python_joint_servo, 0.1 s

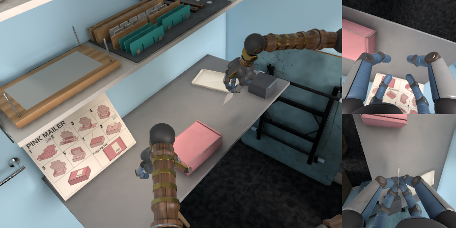R joints 56 76 -83 112 61 -92 106, 729 -285 1097, 34 -5 -94, 55 -80 24, 2, tips 0 -11 179, 12 0 179, 1 11 179, -10 0 179. L joints 55 74 -85 106 64 -85 15, 751 267 1057, 30 -5 -95, -79 55 -28, 68, tips 0 43 179, 44 0 179, 0 -44 179, -44 0 179. Torso joints 415. Base. Camera 226 671 1940, 52 -53 -67, -78 -61 -13
right.servo_j([0.970, 1.322, -1.445, 1.959, 1.069, -1.614, 1.847])
right.gripper.move(0.002)
right.move_thumb(0.000, -0.011, 0.179)
right.move_index(0.012, 0.000, 0.179)
right.move_middle(0.001, 0.011, 0.179)
right.move_ring(-0.010, 0.000, 0.179)
left.servo_j([0.951, 1.294, -1.484, 1.850, 1.121, -1.482, 0.269])
left.gripper.move(0.068)
left.move_thumb(0.000, 0.043, 0.179)
left.move_index(0.044, 0.000, 0.179)
left.move_middle(0.000, -0.044, 0.179)
left.move_ring(-0.044, 0.000, 0.179)
torso.move(0.415)
base.move(0.000, 0.000, 0.000)

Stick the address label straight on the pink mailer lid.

right.servo_j([0.889, 1.318, -1.438, 1.929, 1.052, -1.627, 1.893])
right.gripper.move(0.000)
right.move_thumb(0.000, -0.003, 0.175)
right.move_index(0.003, 0.000, 0.175)
right.move_middle(0.001, -0.001, 0.173)
right.move_ring(0.002, 0.000, 0.172)
left.move_thumb(0.000, 0.044, 0.179)
left.move_index(0.043, 0.000, 0.179)
